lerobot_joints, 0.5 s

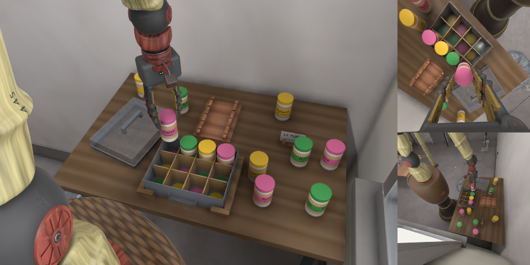R joints -29 16 39 98 0 26 -37, 467 241 177, 1 0 -100, -91 41 -1, 47. Torso joints 350. Base. Camera 46 -237 766, 52 45 -72, 63 -78 -4
{"j1.pos": -28.9, "j2.pos": 16.5, "j3.pos": 38.7, "j4.pos": 98.4, "j5.pos": -0.3, "j6.pos": 25.7, "j7.pos": -36.7, "grip.pos": 36, "t1.pos": 349.8, "forward.pos": 0.0, "left.pos": 0.0, "turn_left.pos": 0.0}

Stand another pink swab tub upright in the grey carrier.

{"j1.pos": -28.8, "j2.pos": 22.4, "j3.pos": 41.3, "j4.pos": 95.2, "j5.pos": -0.4, "j6.pos": 20.5, "j7.pos": -36.7, "grip.pos": 34, "t1.pos": 349.7, "forward.pos": 0.2, "left.pos": 0.1, "turn_left.pos": 0.0}
